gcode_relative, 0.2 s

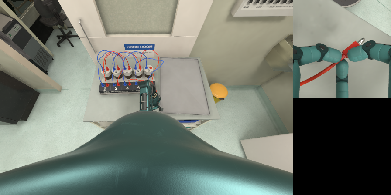R 385 -22 914, -25 19 -95, 2 98 19, 9, tips 0 -10 136, 16 9 134, -9 5 136. Base. Head 0 63. Camera 94 0 1683, 45 0 -89, 0 -100 0

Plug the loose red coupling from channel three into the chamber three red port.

G91 G1 X4.7 Y-4.1 Z23.5 A-0.8 B-6.0 C2.9 S0.0
